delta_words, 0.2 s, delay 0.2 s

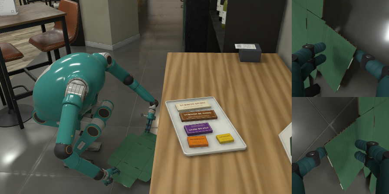R -256 1403 1392, 28 74 62, 58 -64 50, 50, tips 0 -34 146, 12 33 147, -12 33 147. L -40 1419 1898, -27 70 -67, -7 68 73, 50, tips 0 34 145, 12 -33 147, -12 -33 147. Base. Camera 1487, -2 50 86, 100 3 0

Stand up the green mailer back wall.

R right 8 away 11 tipaway 1 tipright 1 close 13t500505499i500496499m500495499 L left 2 near 14 tipnear 2 close 16t500492500i500507499m500507500 B500500500
